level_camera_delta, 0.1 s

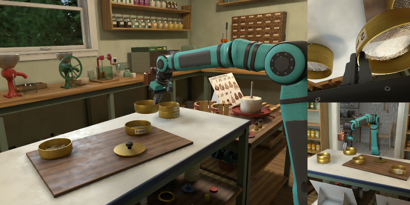R 2 294 1227, -27 91 33, -79 -1 -62, 4. Camera 1283, -1 23 97, 100 4 0

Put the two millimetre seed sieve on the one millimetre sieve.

R545495557501524499496
